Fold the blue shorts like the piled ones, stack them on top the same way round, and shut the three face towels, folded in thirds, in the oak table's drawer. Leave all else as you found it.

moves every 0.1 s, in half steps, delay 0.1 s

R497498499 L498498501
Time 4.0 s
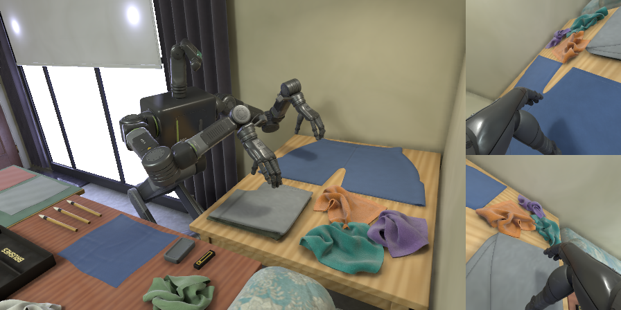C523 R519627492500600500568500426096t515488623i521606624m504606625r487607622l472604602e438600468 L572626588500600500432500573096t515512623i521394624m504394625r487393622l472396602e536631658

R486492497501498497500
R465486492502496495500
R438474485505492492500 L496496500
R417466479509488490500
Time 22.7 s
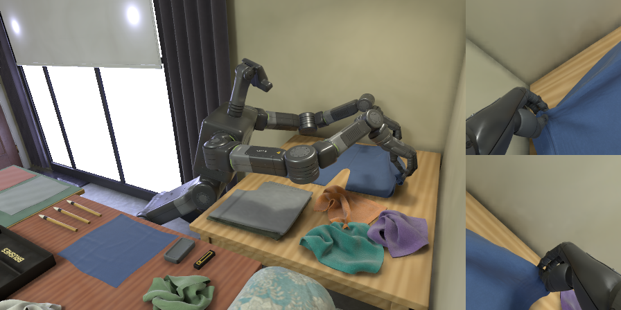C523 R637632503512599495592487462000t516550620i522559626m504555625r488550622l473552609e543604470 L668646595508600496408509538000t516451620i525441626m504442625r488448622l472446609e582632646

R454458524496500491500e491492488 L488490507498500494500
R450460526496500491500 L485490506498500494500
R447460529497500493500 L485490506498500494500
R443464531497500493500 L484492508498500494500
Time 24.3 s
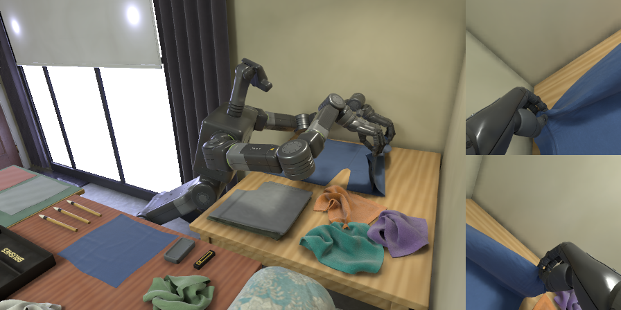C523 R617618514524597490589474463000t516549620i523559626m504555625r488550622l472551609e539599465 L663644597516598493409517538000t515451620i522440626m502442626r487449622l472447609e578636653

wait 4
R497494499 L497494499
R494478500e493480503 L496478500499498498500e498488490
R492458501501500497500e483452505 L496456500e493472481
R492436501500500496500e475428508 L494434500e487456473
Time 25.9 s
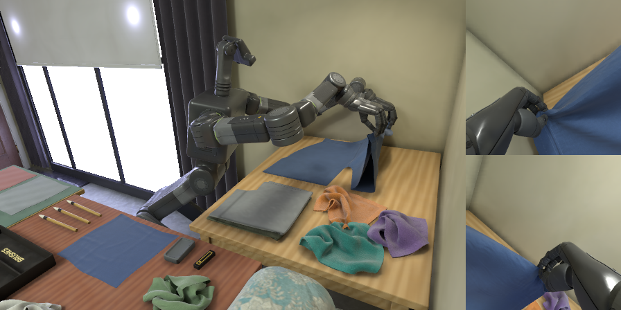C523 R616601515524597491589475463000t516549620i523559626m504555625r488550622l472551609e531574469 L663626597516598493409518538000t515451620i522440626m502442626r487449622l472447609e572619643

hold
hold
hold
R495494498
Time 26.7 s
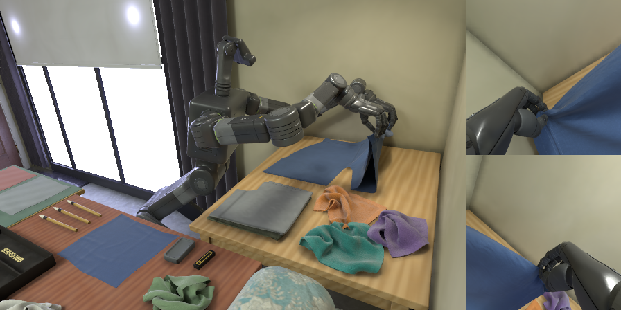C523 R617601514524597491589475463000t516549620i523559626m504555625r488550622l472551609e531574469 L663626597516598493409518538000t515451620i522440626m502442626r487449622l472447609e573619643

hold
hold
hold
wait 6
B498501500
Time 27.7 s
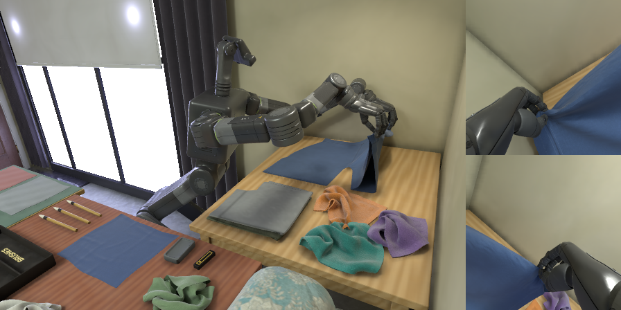C523 R617601514524597491589475463000t516549620i523559626m504555625r488550622l472551609e531574469 L663626597516598493409518538000t515451620i522440626m502442626r487449622l472447609e573619643

B490503500
B477506500
B463510500
B452513500
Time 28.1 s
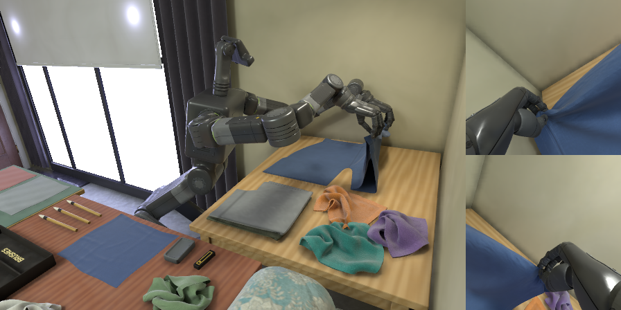C523 R612602517523597491589475463000t516549620i523559626m504555625r488550622l472551609e527574471 L659627600516599494409517538000t515451620i522440626m502442626r487449622l472447609e569619645

B444515500
B439516500
B437517501
B440517501
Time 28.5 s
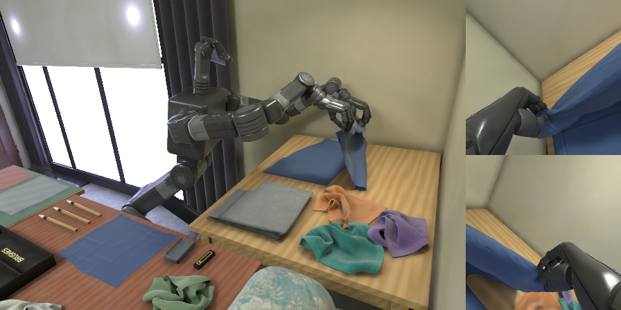C523 R587601532524597491589474463000t516549620i523559626m504555625r488550622l472551609e502574486 L634626615516598493409518538000t515451620i522440626m502442626r487449622l472447609e543619660

B445515500
B454512500
B464509500
B478506500
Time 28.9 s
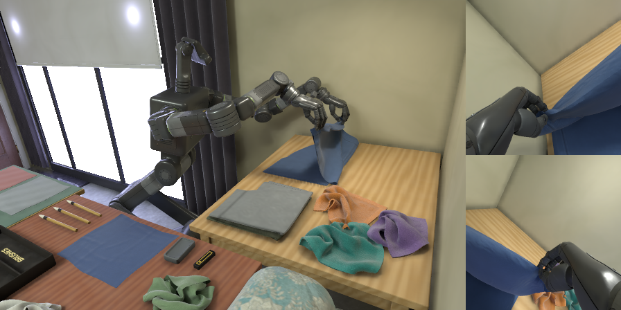C523 R571601542524597490589474463000t516549620i523559626m504555625r488550622l472551609e487574495 L617626625517598493409518538000t515451620i522440626m502442626r487449622l472447609e529619668

B491503500
hold
hold
hold
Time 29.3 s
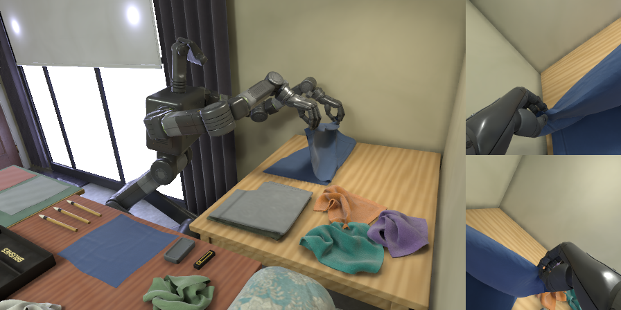C523 R568602543523597491589475463000t516549620i523559626m504555625r488550622l472551609e482574498 L615627626516598493409517538000t515451620i522440626m502442626r487449622l472447609e524619671

hold
hold
hold
hold
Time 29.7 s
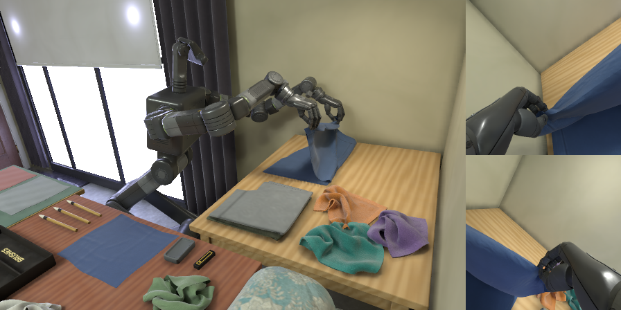C523 R567601543524597491589474463000t516549620i523559626m504555625r488550622l472551609e482574498 L614626626517598493409518538000t515451620i522440626m502442626r487449622l472447609e523619672

hold
hold
hold
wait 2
R489506504499500498500 L494502502499500498500
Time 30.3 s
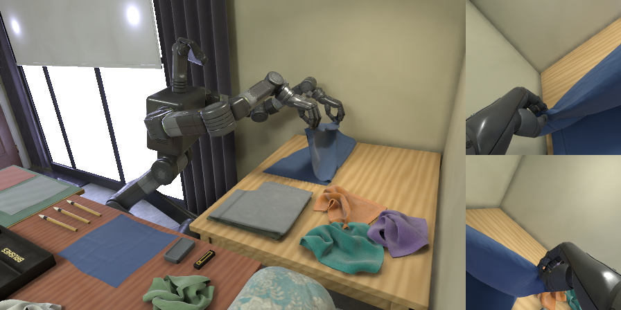C523 R568601543524597491589475463000t516549620i523559626m504555625r488550622l472551609e482574498 L614626626516598493409518538000t515451620i522440626m502442626r487449622l472447609e523619672

R476514511499500496500 L491506504498500494500
R465526520497502493500 L488512507496500491500
R456530526496502491500 L486514508496500489500
R451536528496502491500 L484516508496500489500
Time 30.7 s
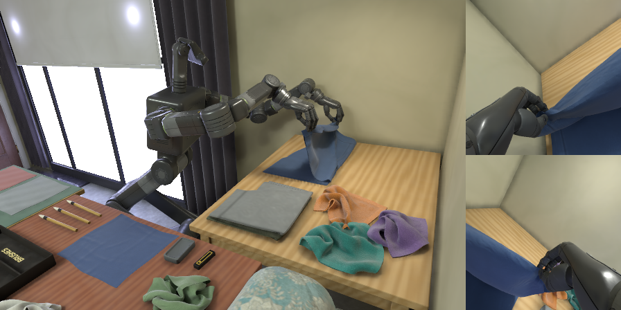C523 R563604546527596489588471463000t516549620i523559626m504555625r488550622l472551609e481576496 L613628627520598492410522537000t515451620i522440626m502442626r487449622l472447609e521624675

R451536528496502491500 L484518508496500489500
R453536527496502491500 L484518508496500489500
R453536527495502491500 L484518508496500489500
R451538530495502491500 L484518508496500489500
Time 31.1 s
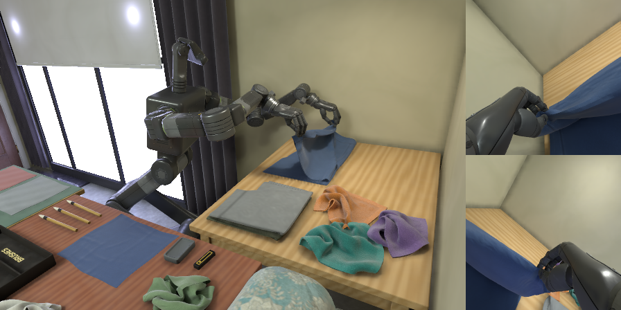C523 R555612551533593486586465463000t516549620i523559626m504555625r488550622l472551609e482579496 L610632629528595489412530537000t515451620i522440626m502442626r487449622l472447609e516630680

R453536529496502491500 L484516508496500489500
R458532525497502493500e512504515 L486514508496500491500
R468522517498502494500e508486514 L487510505497500493500
R481510507e504484509
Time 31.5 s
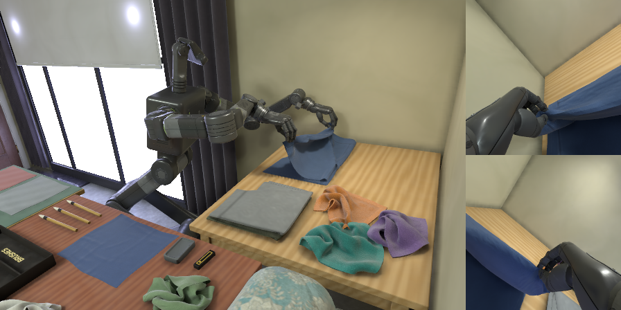C523 R548618556537591484583459462000t516549620i523559626m504555625r488550622l472551609e484581498 L608635630533593486414536536000t515451620i522440626m502442626r487449622l472447609e513634683

Re500488506
R497498499
hold
hold
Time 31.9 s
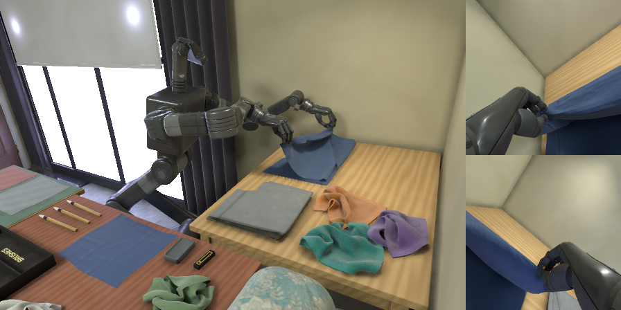C523 R546620557538591483583458462000t516549620i523559626m504555625r488550622l472551609e484578499 L608636631535593486414538536000t515451620i522440626m502442626r487449622l472447609e511635684

hold
hold
R497496499499500498500
hold
R496500500
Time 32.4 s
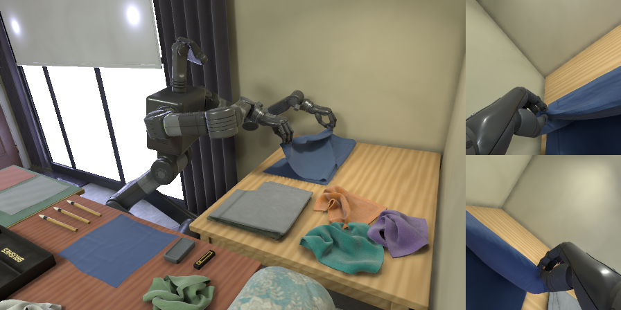C523 R546620557538591482583458462000t516549620i523559626m504555625r488550622l472551609e484578499 L608636631535593486414538536000t515451620i522440626m502442626r487449622l472447609e511635684

R491508504 L496502500499500498500
R485520506499502496500e508500510 L494506502499500496500
R478532511498502494500e511492517 L493512503498500494500
R473542515498502494500e514486525 L493514503496500491500
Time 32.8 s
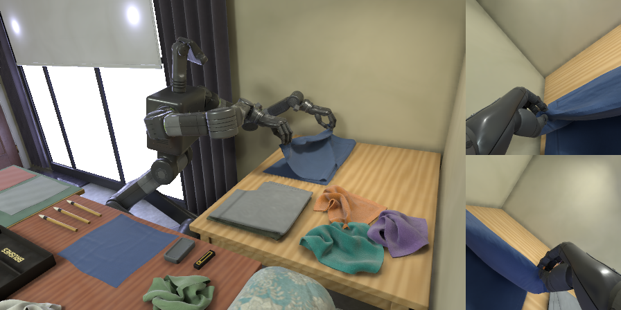C523 R545621558539590482582457462000t516549620i523559626m504555625r488550622l472551609e485578500 L607637631536592486415538535000t515451620i522440626m502442626r487449622l472447609e510636684

R470544516498502494500e517486532 L491516504496500491500
R470546516498504494500e521488537 L491518504496500491500
R470546516497502493500e522490539 L493518503496500491500
R472546515498502494500e522492545 L493518503496500491500
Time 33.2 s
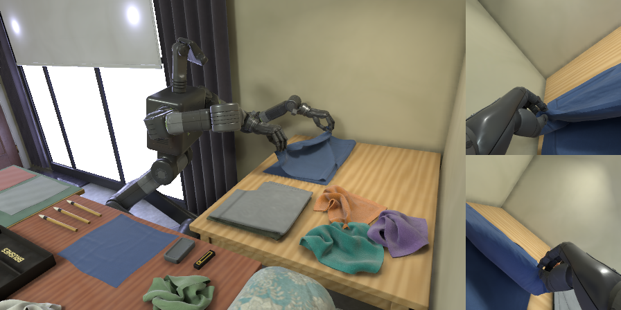C523 R539631561543588480579453461000t516549620i523559626m504555625r488550622l472551609e489575508 L606641631541590483417545534000t515451620i522440626m502442626r487449622l472447609e506641687

R471546513496502495500e523498547 L491518505496500491500
R471546513496504495500e524514546 L491518504496500491500
R470546516498504494500 L491518504497500493500
R472544515498502494500 L493516503497500493500
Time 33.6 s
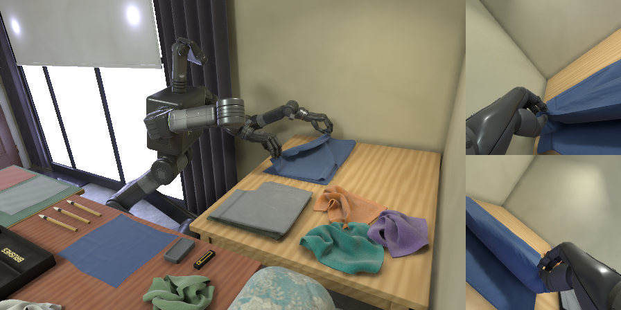C523 R534640564546586477577449461000t516549620i523559626m504555625r488550622l472551609e494577516 L605645632547586481420550533000t515451620i522440626m502441626r487449622l472447609e501645688

R476538511498502494500e518530534 L494514502497500493500
R481528507e513516534 L494510502
R487514505 L496504501499500496500
hold
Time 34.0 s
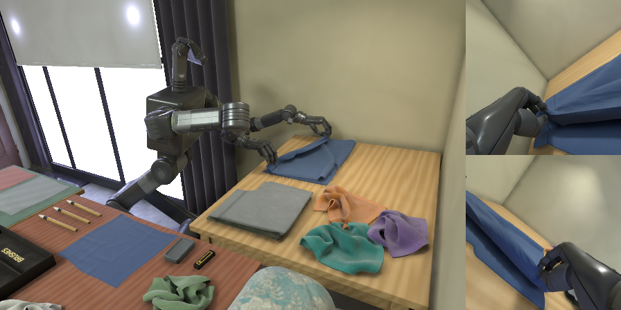C523 R531647566548584475575446461000t516549620i523559626m504555625r488550622l472551609e496581521 L605647633550584479422554533000t515451620i522440626m502441626r487449622l472447609e499646689

hold
hold
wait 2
R497498499499500498500t504528482m500489494l500501500 Lt506472482i497527488m503514493
Rt502514492i497485493m500497497r499507501l499507501 L497496499t504486492i498516493m503506496r499494501l499494501
